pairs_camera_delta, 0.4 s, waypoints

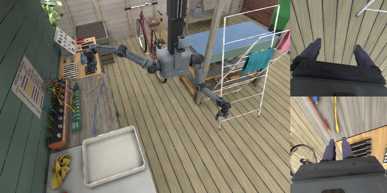R -537 -291 1749, 7 60 80, -99 14 -2, 21. L 823 235 1777, 9 67 74, 98 -21 7, 94. Base. Camera 1976, -9 -67 -74

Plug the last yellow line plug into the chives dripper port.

R: position x=+14 y=+85 z=+86 rotation rx=+0.2 ry=+2.0 rz=+2.1 | L: position x=+0 y=+0 z=-1 | base forward=+0 left=+0 turn_left=+0.0
